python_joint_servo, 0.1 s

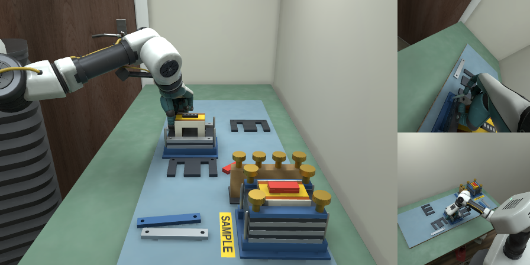R joints 15 38 91 64 -81 -57, 470 -378 60, 6 -8 -99, 55 84 -3, 13, tips 17 27 107, 19 65 108, 6 45 63, -10 43 55, -22 42 51. Torso joints 385. Base. Camera 168 -1111 398, 41 81 -41, 89 -46 -1
arm.servo_j([0.257, 0.666, 1.595, 1.124, -1.405, -0.987])
arm.gripper.move(0.013)
arm.move_thumb(0.017, 0.027, 0.107)
arm.move_index(0.019, 0.065, 0.108)
arm.move_middle(0.006, 0.045, 0.063)
arm.move_ring(-0.010, 0.043, 0.055)
arm.move_little(-0.022, 0.042, 0.051)
torso.move(0.385)
base.move(0.000, 0.000, 0.000)

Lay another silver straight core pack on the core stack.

arm.servo_j([0.257, 0.684, 1.619, 1.140, -1.413, -0.963])
arm.move_thumb(0.017, 0.028, 0.108)
arm.move_ring(-0.010, 0.042, 0.056)
arm.move_little(-0.021, 0.041, 0.052)
